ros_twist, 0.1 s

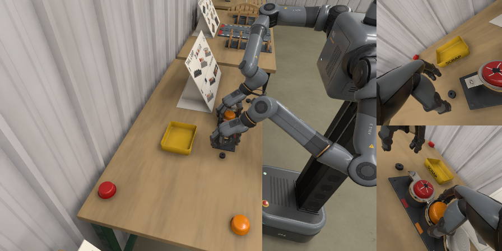R 470 86 55, 0 0 -100, 91 42 0, 70, tips 16 5 124, 28 91 125, 6 92 125, -13 40 63. L 469 299 91, 0 0 -100, -96 -26 0, 72, tips 17 -2 124, 28 -91 125, 6 -91 125, -13 -41 66. Base. Camera 487 961 767, 15 -72 -68, -97 -23 3

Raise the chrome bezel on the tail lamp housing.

right_twist: {linear: {x: 0.000, y: 0.000, z: 0.000}, angular: {x: 0.00, y: 0.00, z: 0.00}}
right_gripper: {position: 0.055}
right_thumb: {thumb_x: 0.000, thumb_y: 0.000, thumb_z: 0.000}
right_index: {index_x: 0.000, index_y: 0.000, index_z: 0.000}
right_middle: {middle_x: 0.000, middle_y: 0.000, middle_z: 0.000}
right_ring: {ring_x: 0.000, ring_y: 0.000, ring_z: -0.013}
left_twist: {linear: {x: 0.000, y: 0.000, z: 0.000}, angular: {x: 0.00, y: 0.00, z: 0.00}}
left_gripper: {position: 0.072}
left_thumb: {thumb_x: 0.000, thumb_y: 0.000, thumb_z: 0.000}
left_index: {index_x: 0.000, index_y: 0.000, index_z: 0.000}
left_middle: {middle_x: 0.000, middle_y: 0.000, middle_z: 0.000}
left_ring: {ring_x: 0.000, ring_y: 0.000, ring_z: 0.000}
cmd_vel: {linear: {x: 0.000, y: 0.000}, angular: {z: 0.00}}
